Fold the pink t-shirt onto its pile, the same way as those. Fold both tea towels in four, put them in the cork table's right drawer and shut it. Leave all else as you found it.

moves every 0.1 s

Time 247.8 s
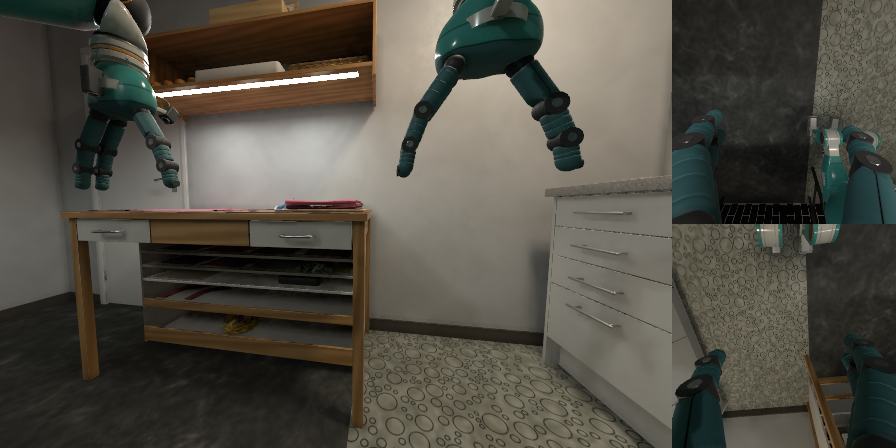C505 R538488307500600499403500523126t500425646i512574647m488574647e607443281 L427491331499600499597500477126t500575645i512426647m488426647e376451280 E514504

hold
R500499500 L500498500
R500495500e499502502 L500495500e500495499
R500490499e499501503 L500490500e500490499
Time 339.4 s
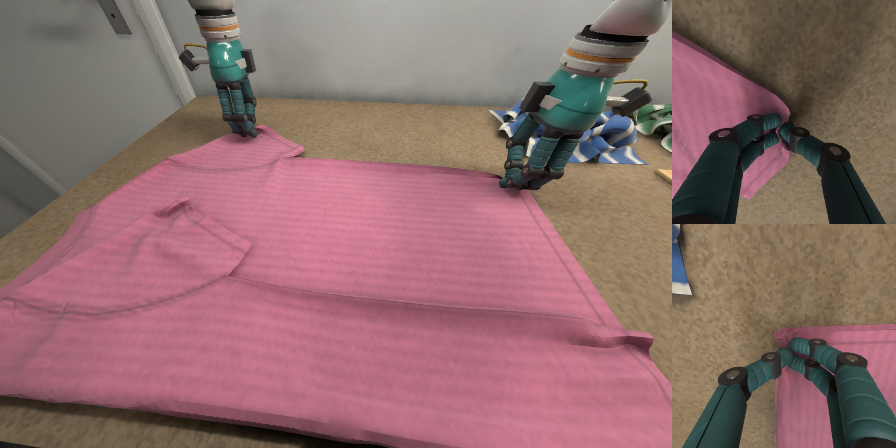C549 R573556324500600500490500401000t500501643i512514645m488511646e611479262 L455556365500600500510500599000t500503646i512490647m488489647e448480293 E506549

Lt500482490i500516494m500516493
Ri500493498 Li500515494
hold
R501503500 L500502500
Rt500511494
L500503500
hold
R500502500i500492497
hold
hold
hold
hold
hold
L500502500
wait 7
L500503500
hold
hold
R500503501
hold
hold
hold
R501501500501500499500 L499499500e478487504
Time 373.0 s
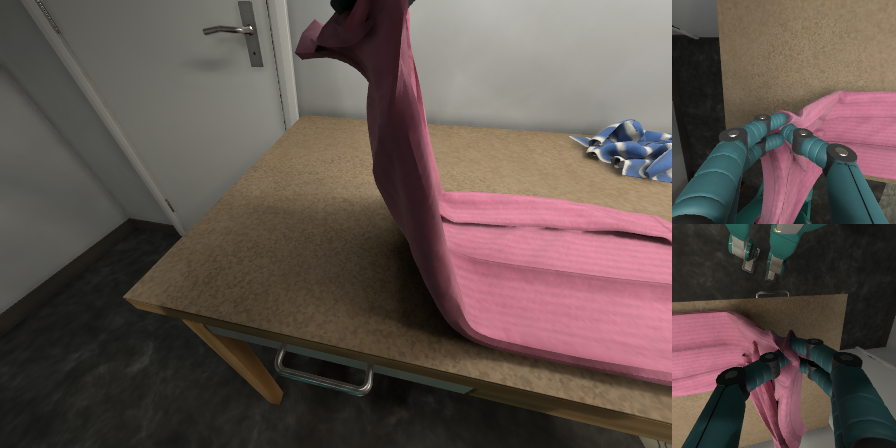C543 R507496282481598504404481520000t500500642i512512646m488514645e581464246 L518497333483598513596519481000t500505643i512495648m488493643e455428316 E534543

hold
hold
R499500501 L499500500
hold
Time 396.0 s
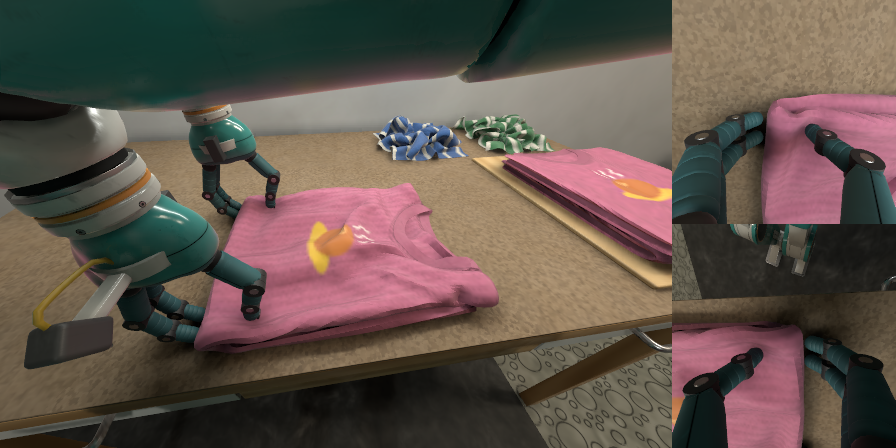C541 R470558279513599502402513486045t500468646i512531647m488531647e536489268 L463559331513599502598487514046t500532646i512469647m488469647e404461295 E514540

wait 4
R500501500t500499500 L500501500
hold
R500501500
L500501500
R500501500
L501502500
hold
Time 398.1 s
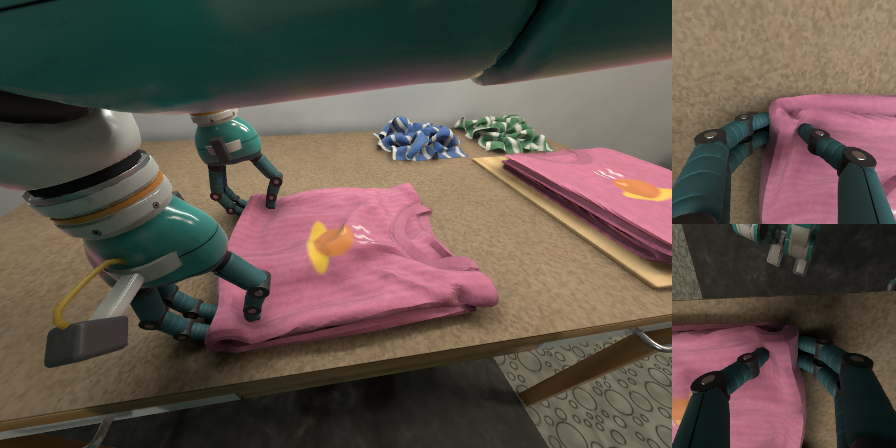C541 R472559279513599502402513486029t500476646i512522647m488521647e537489268 L465559332513599502598487514028t500524646i512478647m488477647e405461296 E514540

R503501501t500505500i500494500m500493500 L503501500t500495500i500505500m500505500
R503501501t500506500i500494500m500493499 L503501501t500495500i500505500m500505500
R504501501i500494500m500492499 L503501501t500495500i500505500m500505500
R505502501t500506500i500493500m500492499 L503501500t500495500i500505500m500505500
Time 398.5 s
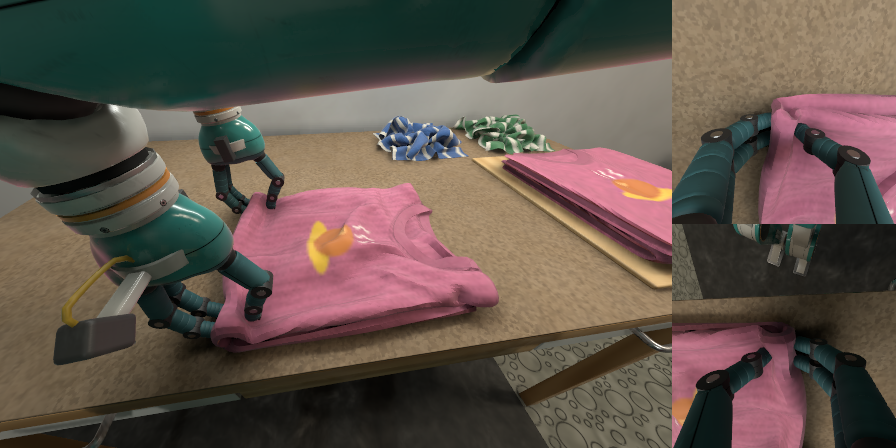C541 R473558279513599502402513486020t500479646i512517647m488517648e539489268 L466559332513599502598487514018t500518646i512483647m488482647e406461296 E514540

R504501501t500502499i500493499m500492499 L502502501t500495500i500506500m500506500
Ri500493499m500493499 L501502501t500494500i500506500m500506500
Ri500493499m500493499 L500501500i500507499m500506499
Ri500493499 Lt500499499i500508499m500507499
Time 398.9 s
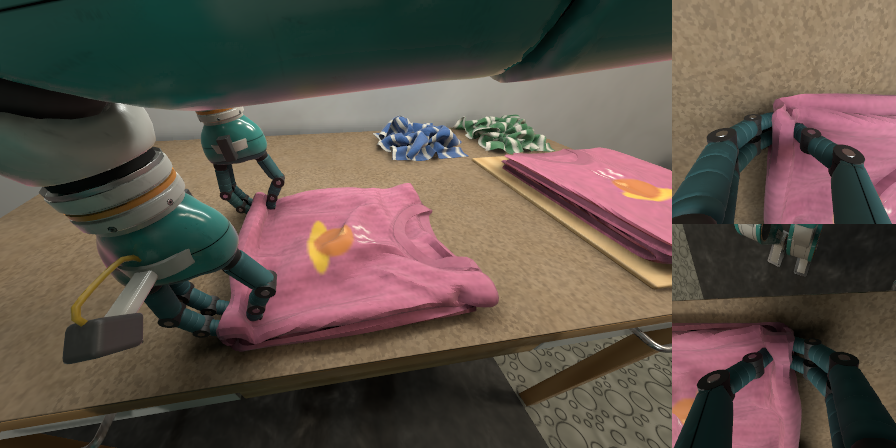C541 R474558280513599502402513486013t500481645i512511647m488510647e540489268 L467559332513599502598487514012t500515646i512486648m488485648e406461296 E514540

Ri500493499m500494499 Li500508499m500508499
Ri500493499m500494499 Li500508499
Rt500501500i500493499m500494499 Li500509499m500508499
Ri500493499m500494499 Lt500498499i500509498m500508498
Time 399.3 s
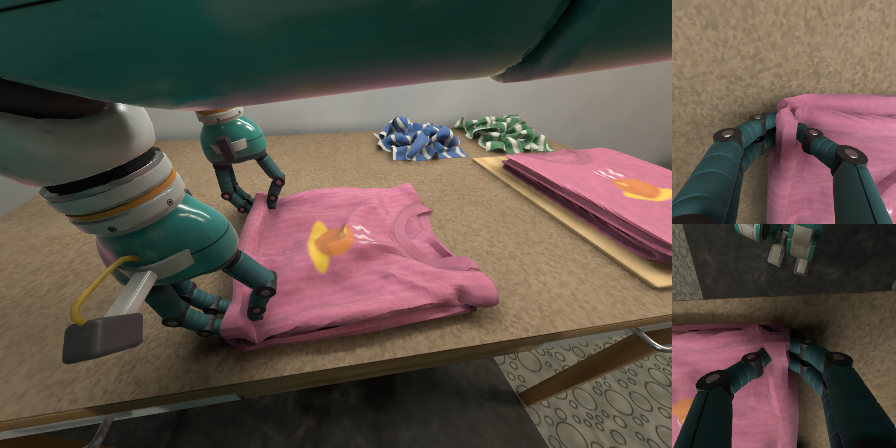C541 R474558280512599502402513486010t500480646i512507648m488507647e540489268 L466559332513599502598487514011t500518646i512490649m488489648e406461296 E514540

Rt500501500i500493499m500493499 Lt500498499i500510498m500509498
Rt500504499i500495498m500496499 Lt500490496i500510495m500509496
Rt500515495i500487494m500489495 Lt500480492i500516492m500515493
Rt500525489i500480489m500482490 Lt500472486i500522487m500522488
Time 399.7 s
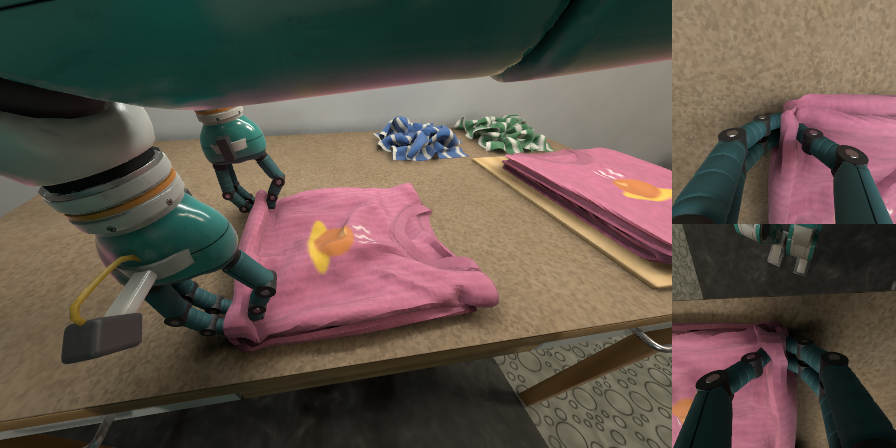C541 R474558280512599502402513486008t500480646i512504648m488505647e540489268 L466559332513599502598487514005t500516645i512495647m488493647e406461296 E514540

Rt500528486i500478487m500479487
Rm500480489 Lt500475487
Ri500481489 L501502500
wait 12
R500492499500500499500 L501491500500500498500
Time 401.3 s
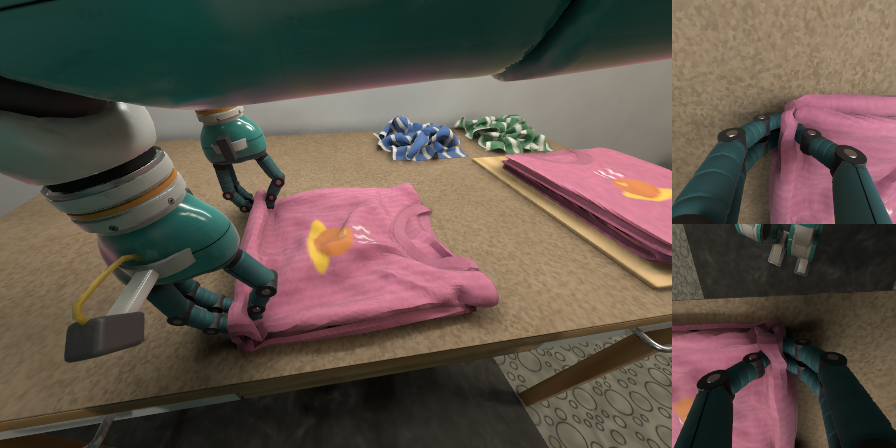C541 R474558280513599502402513486004t500481645i512502646m488504646e540489269 L466559332513599502598487514003t500515645i512495647m488493647e406461296 E514540

R500482499501500497500 L501480500500500497500
R501477499501500496500t500526487 L501475500501500496500
R502477499500500496500 L502475500501499496500
R502478500500500497500 L502476500500499497500
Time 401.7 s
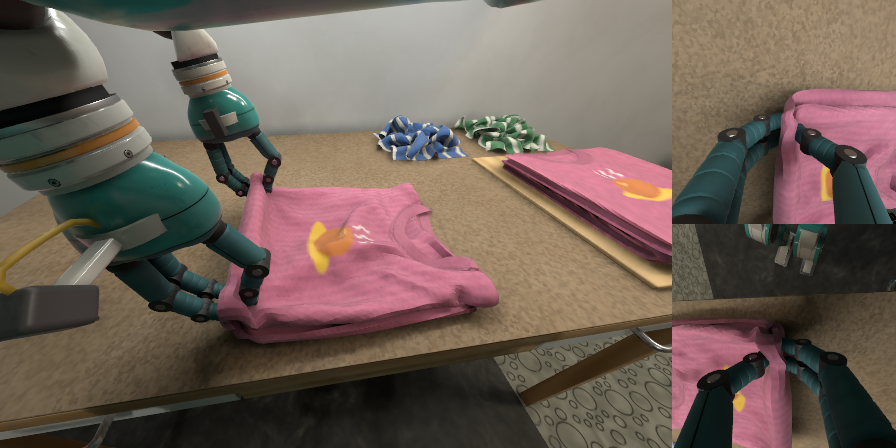C541 R475549279518598503403518486004t500481645i512502646m488503646e538484270 L467549332518598503597482515003t500515645i512495647m488493646e402457294 E514540

R503478500500500498500 L503477501500500498500
R505478501500500498500 L504477501501500498500
R506477501500500498500 L506477501
R508477501500500498500e505479504 L507477501501500499500
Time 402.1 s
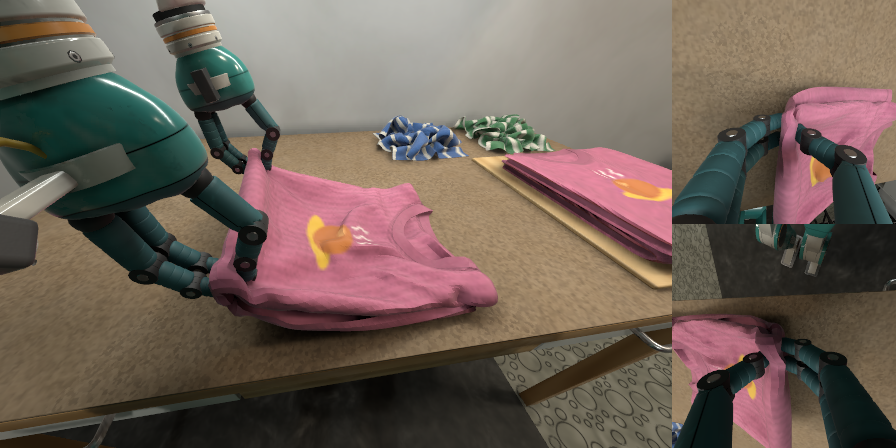C541 R477539280521598503403521486004t500481645i512502646m488503646e539479271 L469539332521598504597479515003t500515645i512495647m488494646e400452292 E514540

R510477501e507471505 L509478501502500499500
R510478501500500499500e508470504 L511478501
R511478502500500498500e508472503 L511478501501500499500
R511478502e508477503 L512478502501500498500
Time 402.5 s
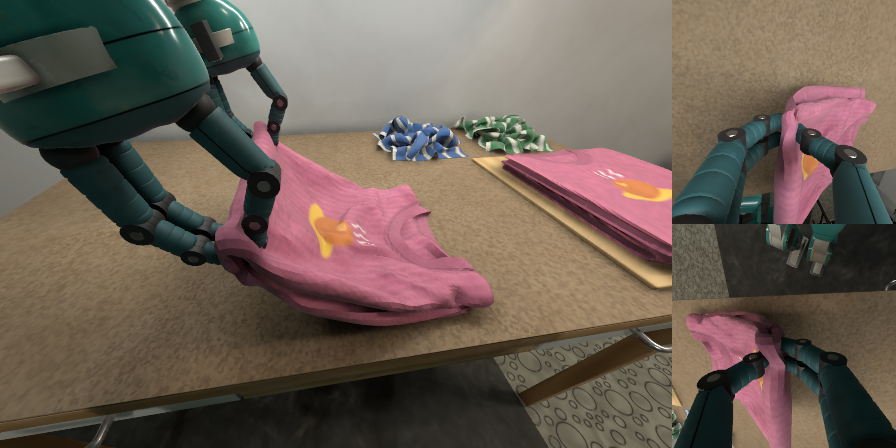C541 R481529280523597504404523486004t500481645i512502646m488503646e542466273 L474529333522597507596477514003t500515645i512495647m488494646e401448292 E514540

R511478501e510483502 L512479501501500499500
R512479502500500499500e510480501 L512479501501500500500
R512479502e510475499 L512478502502500500500
R512480502e512480499 L512480502502500500500
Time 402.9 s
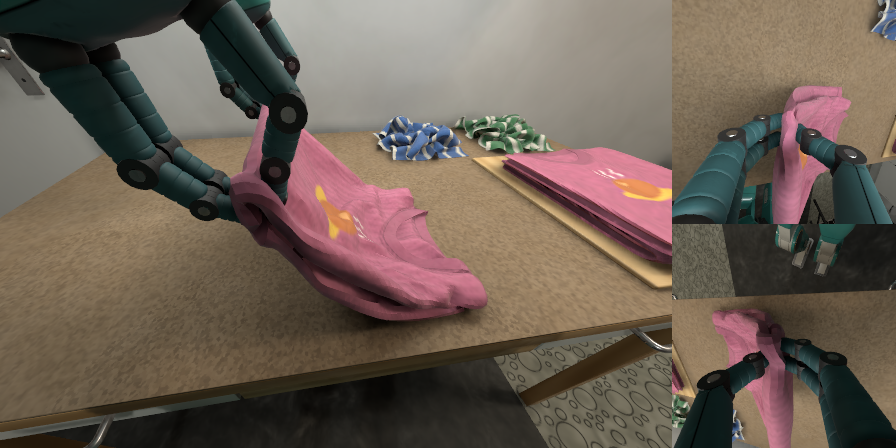C541 R487520281524597504404524486004t500481645i512502646m488503646e547457273 L479520334523597509596476514003t500515645i512495647m488494646e403444292 E514540

R513479502499500501500e515486499 L513480502502500501500
R514480502e517488499 L514481502502499501500
R515480502500500501500e516482498 L515480502502499501500
R515481502e516477496 L514481501502500502500
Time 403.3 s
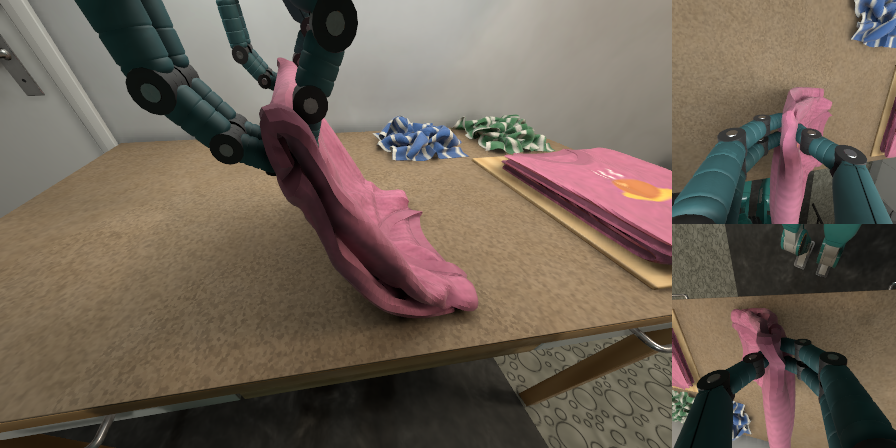C541 R493511282522597504404523486004t500481645i512502646m488503646e554450273 L485511335522597512596477514003t500515645i512495647m488494646e408440293 E514540

R515481502500500501500e516480496 L515480501502500502500
R515481502499500501500 L516480502502499501500
R516481502 L516482502502500501500
R516480503500500501500 L515480502503500501500
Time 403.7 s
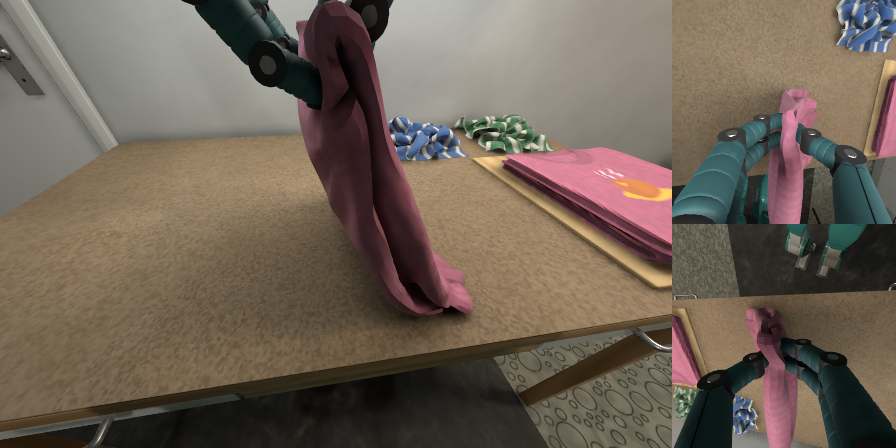C541 R500502283521598503403521486004t500481645i512502646m488503646e561443271 L492502336519597515597479513003t500515645i512495647m488494646e414436294 E514540

R515481502 L516481502502500502500e517487500
R515482502500500501500e516484493 L516482502502500502500
R516481503499500502500e517478490 L516481502502499502500
R517481503499500502500e519483490 L516481502502499503500
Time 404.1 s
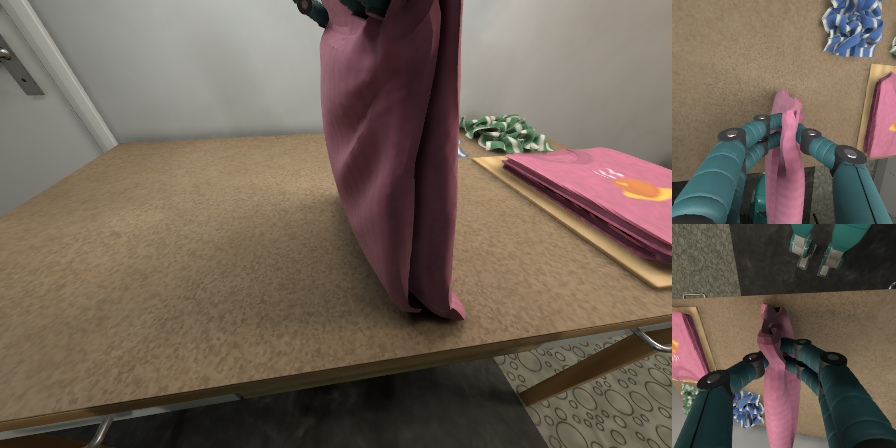C541 R506494284518598503403518486004t500481645i512502646m488503646e569436268 L499494337516597518597481514003t500515645i512495647m488494646e422430294 E514540

R517482502500500502500 L517482502503500503500
R517483502499500502500 L517483502503500503500
R517482503499500502500 L517482502502499503500
R517482503500500503500 L517481502502499503500
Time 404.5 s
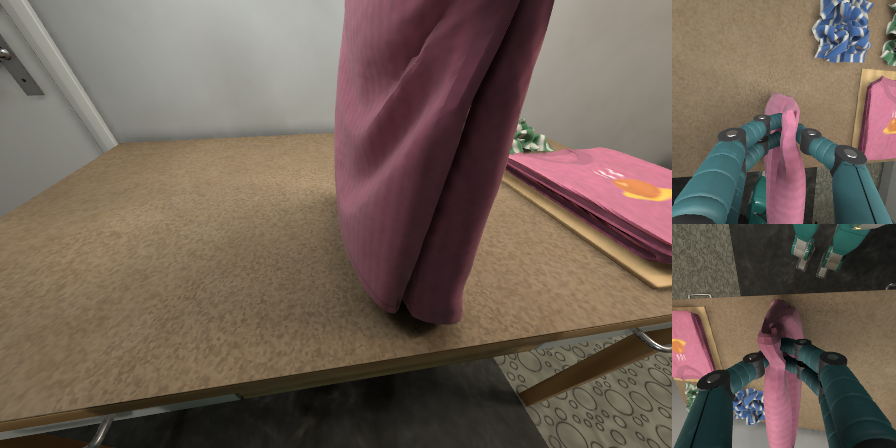C541 R514486285515599502402515485004t500481645i512502646m488503646e577433264 L506486338512597522598485514003t500515645i512495647m488494646e432427294 E514540

R517482502500500503500 L516482502503500503500
R516481502499500502500 L516482502503500503500
R515481502499500502500 L515481502502499503500
R514480502e511486488 L514480502502499502500
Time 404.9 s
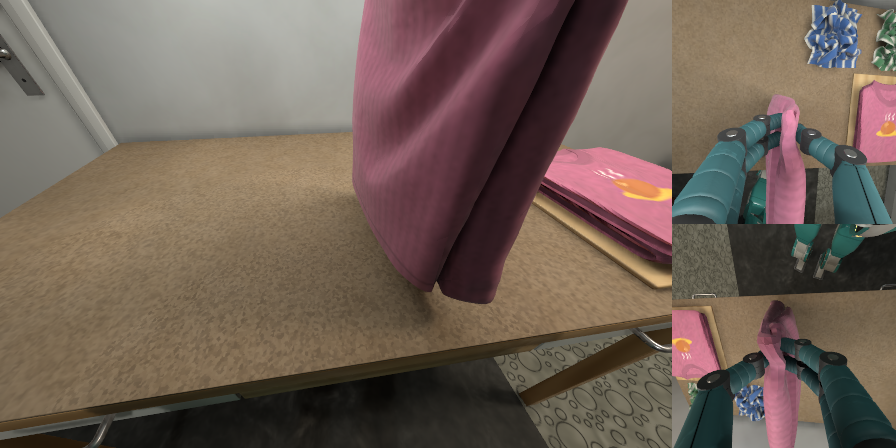C541 R521478286510599501402511485004t500481645i512502646m488503646e584431261 L513477339507597525598489514003t500515645i512495647m488494646e441423293 E514540

R513479502e508479485 L513480501502500501500
R512478501e506482487 L512479501503500500500
R511480501500500500500e505485489 L510480501
R506488501e503490493 L506488501501500500500
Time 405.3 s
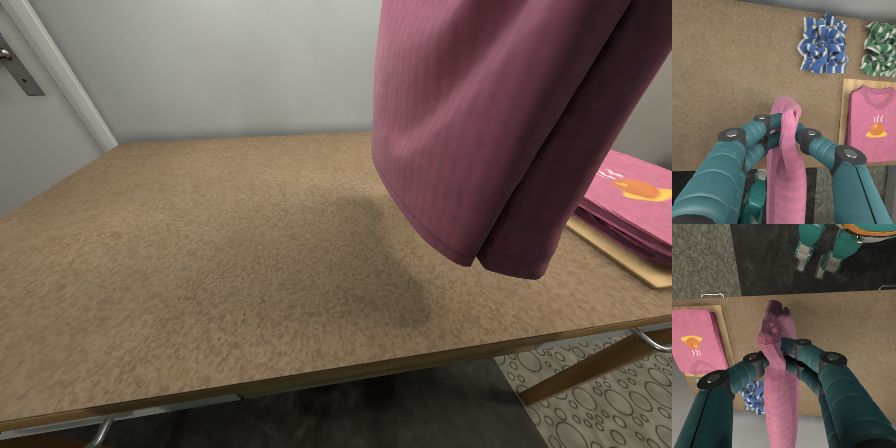C541 R526469287510600501402510485004t500481645i512502646m488503646e587423255 L518469340506596528598490514003t500515645i512495647m488494646e448420291 E514540

R502496501
hold
hold
hold
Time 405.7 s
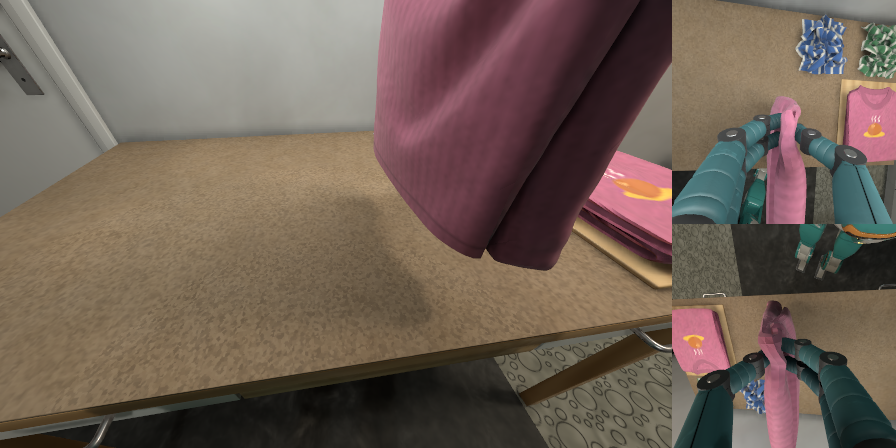C541 R527467287510599502402510485004t500481645i512502646m488503646e587422254 L519467340506596528598490514003t500515645i512495647m488494646e449420290 E514540

hold
L501501501
R501501502 L501501503
hold
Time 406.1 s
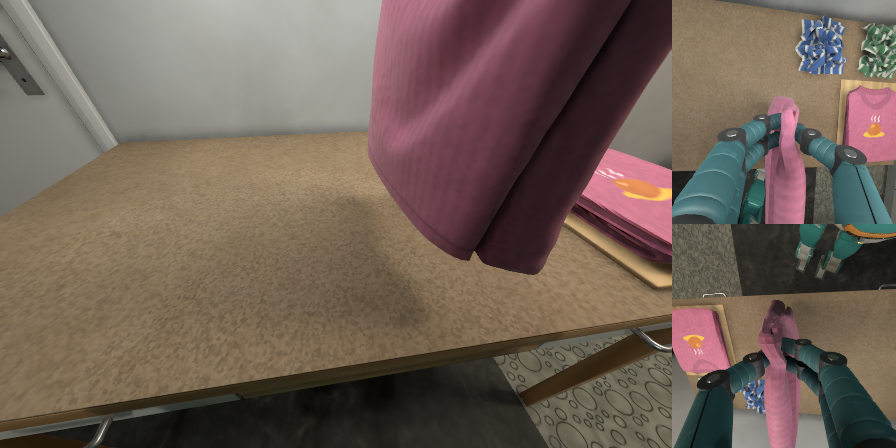C541 R527468287510599502402510485004t500481645i512502646m488503646e587422254 L519467340506596528598490514003t500515645i512495647m488494646e449420290 E514540

L500500501
hold
L500500500
hold
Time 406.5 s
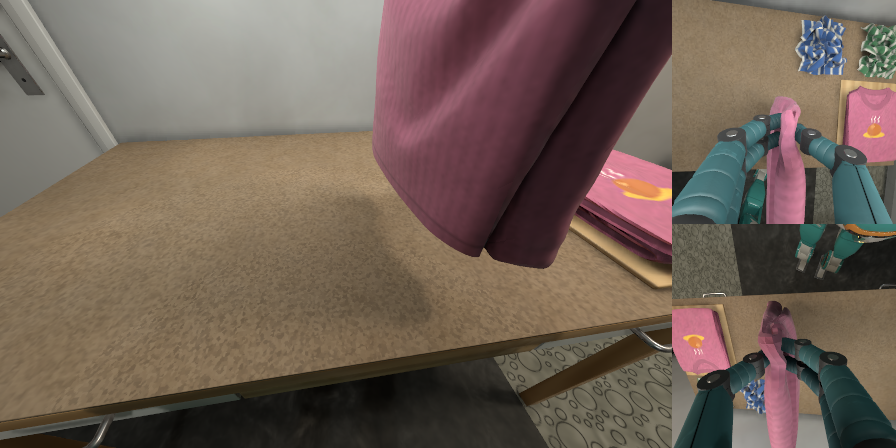C541 R527468287510599502402510485004t500481645i512502646m488503646e587422255 L519467341506596528598490514003t500515645i512495647m488494646e449420290 E514540

hold
hold
hold
hold
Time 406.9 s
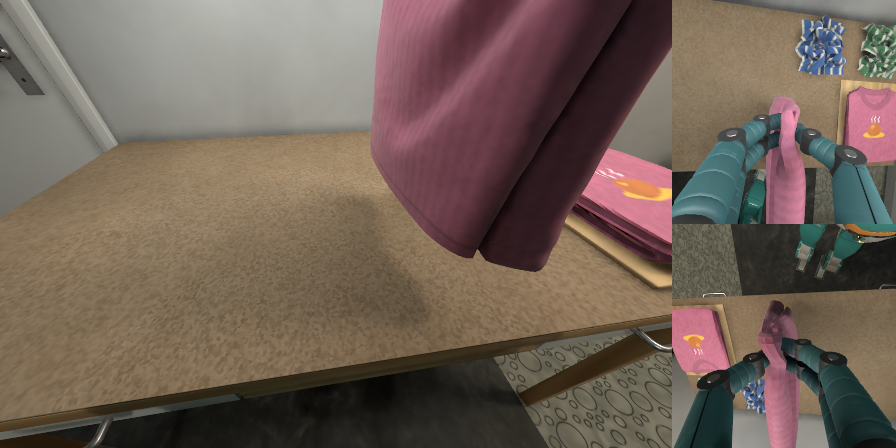C541 R527468287510599502402510485004t500481645i512502646m488503646e587422254 L519468341506596528598490514003t500515645i512495647m488494646e449420290 E514540

hold
hold
hold
hold
